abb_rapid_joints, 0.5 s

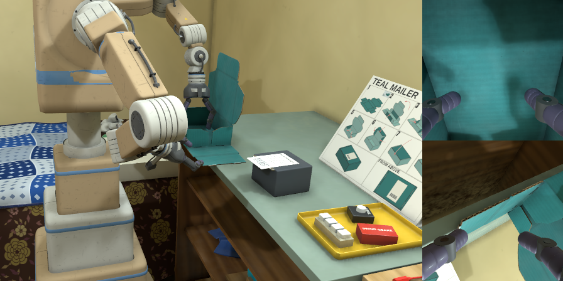R joints 31 62 -120 132 60 -16 -30, 288 -193 858, 75 52 -41, -26 80 54, 50, tips 0 -33 146, 0 34 147. L joints 100 7 -122 92 -47 9 -5, 384 62 853, -1 -21 -98, 100 -3 0, 64, tips 0 40 146, 0 -40 146. Torso joints 505. Base. Camera -111 -1331 1336, 35 87 -34, 94 -35 5
T_ROB_R: MoveAbsJ [31.0,61.6,-120.3,131.7,60.4,-15.9,-29.5], vmax, fine, tool0;
T_ROB_R: g_MoveTo 50.3;
T_ROB_R: Set_thumb [0.0,-33.2,145.9];
T_ROB_R: Set_index [0.0,33.7,146.8];
T_ROB_L: MoveAbsJ [100.3,6.8,-122.0,92.1,-46.7,9.2,-5.1], vmax, fine, tool0;
T_ROB_L: g_MoveTo 64.0;
T_ROB_L: Set_thumb [0.0,40.5,146.0];
T_ROB_L: Set_index [0.0,-40.1,146.3];
Set_torso [505.1];
Set_base [0.0,0.0,0.0];

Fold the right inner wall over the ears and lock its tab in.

T_ROB_R: MoveAbsJ [16.1,50.7,-108.6,124.3,69.2,-28.9,-32.2], vmax, fine, tool0;
T_ROB_R: g_MoveTo 45.1;
T_ROB_R: Set_thumb [0.0,-30.5,145.9];
T_ROB_R: Set_index [0.0,30.5,147.4];
T_ROB_L: MoveAbsJ [97.9,5.9,-123.2,89.7,-45.5,8.3,-6.0], vmax, fine, tool0;
T_ROB_L: g_MoveTo 64.2;
T_ROB_L: Set_thumb [0.0,40.4,146.0];
T_ROB_L: Set_index [0.0,-41.0,146.2];
Set_torso [504.1];
Set_base [0.0,-0.1,0.0];
